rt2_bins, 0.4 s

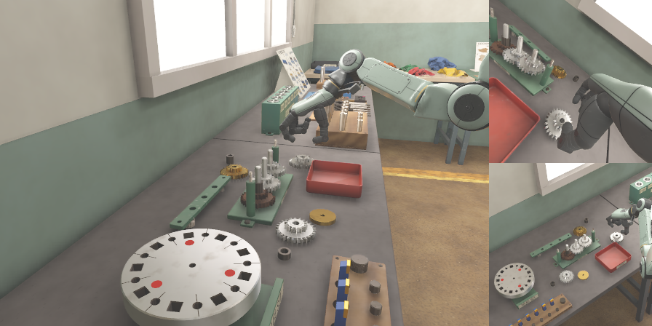R 585 -217 68, 3 9 -100, 97 24 5, 31, tips 21 22 129, 22 90 130, 8 53 85, -14 48 77. Base. Camera 417 767 395, 32 -87 -37, -94 -34 -1

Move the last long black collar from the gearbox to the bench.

0 135 171 166 127 130 130 188 128 128 128 128 128 128 128 128 129 128 128 129 128 128 128
